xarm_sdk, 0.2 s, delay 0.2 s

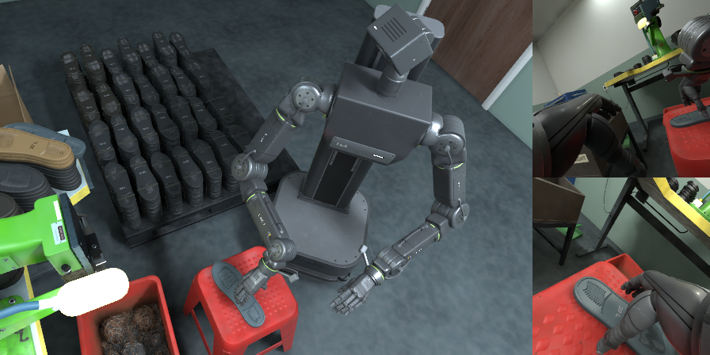R 536 -186 496, 8 4 -100, 79 -61 3, 81, tips 13 -8 104, 17 87 105, 4 87 106, -10 88 102, -24 86 87. L 492 61 582, 40 -53 -75, -78 24 -58, 81, tips 13 10 103, 18 -88 105, 3 -90 105, -10 -90 102, -23 -88 86. Camera 967 -193 1706, -59 -5 -80, -27 95 14
right.set_servo_cartesian([536.2, -185.6, 496.1, 178.0, -4.6, 52.5])
right.set_gripper_position(850)
right.move_thumb(12.7, -8.3, 103.9)
right.move_index(17.4, 86.9, 105.0)
right.move_middle(3.9, 87.3, 106.0)
right.move_ring(-10.3, 88.2, 102.1)
right.move_little(-23.7, 85.8, 87.0)
left.set_servo_cartesian([492.0, 60.9, 582.0, -142.1, -18.3, -121.1])
left.set_gripper_position(850)
left.move_thumb(12.7, 10.2, 103.1)
left.move_index(18.1, -88.3, 104.5)
left.move_middle(3.2, -89.6, 105.5)
left.move_ring(-10.2, -90.0, 102.3)
left.move_little(-23.4, -87.7, 85.8)

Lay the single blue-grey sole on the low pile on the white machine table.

right.set_servo_cartesian([546.4, -209.2, 486.2, 178.7, -7.1, 52.9])
right.move_thumb(12.7, -8.4, 104.2)
right.move_index(17.3, 87.0, 105.2)
right.move_middle(3.4, 88.1, 105.5)
right.move_ring(-10.3, 87.7, 102.1)
right.move_little(-23.9, 86.7, 86.5)
left.set_servo_cartesian([492.3, 60.8, 581.4, -142.1, -18.3, -121.1])
left.move_thumb(12.7, 10.3, 103.0)
left.move_index(18.1, -89.5, 104.4)
left.move_ring(-11.0, -90.3, 101.9)
left.move_little(-23.8, -87.5, 86.6)
